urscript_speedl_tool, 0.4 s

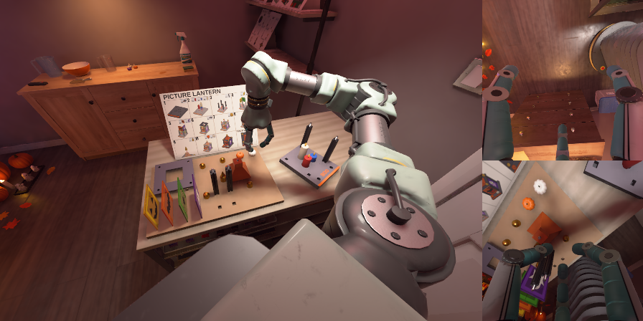R 48 401 470, 0 100 0, 49 0 -87, 36, tips 0 -26 147, 22 13 146, -22 13 147. L -567 369 -187, 0 100 0, 76 0 65, 142, tips 0 82 147, 71 -41 147, -71 -41 147. Base. Head -40 46. Camera 606, 0 72 70, 100 0 0

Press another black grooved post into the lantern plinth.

speedl(in_tool([-0.192, 0.004, 0.032, 0.01, 0.02, -0.50]), a=5) # right
rq_move(190) # right
set_thumb([0.000, 0.000, 0.000]) # right
set_index([0.000, 0.000, 0.000]) # right
set_middle([0.000, 0.000, 0.000]) # right
speedl(in_tool([0.000, -0.001, 0.000, 0.00, 0.00, 0.00]), a=5) # left
rq_move(0) # left
set_thumb([0.000, 0.000, 0.000]) # left
set_index([0.000, 0.000, 0.000]) # left
set_middle([0.000, 0.000, 0.000]) # left
set_base([0.000, 0.000, 0.000])
set_head([0.00, 0.00])
